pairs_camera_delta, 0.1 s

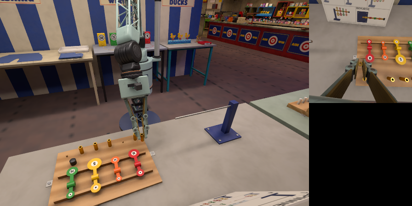R -56 131 680, 15 98 13, -97 17 -19, 15. Camera 547, 1 -86 -52

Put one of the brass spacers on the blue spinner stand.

position x=+7 y=-8 z=-10 rotation rx=+3.6 ry=+4.7 rz=-8.8 grip=-15
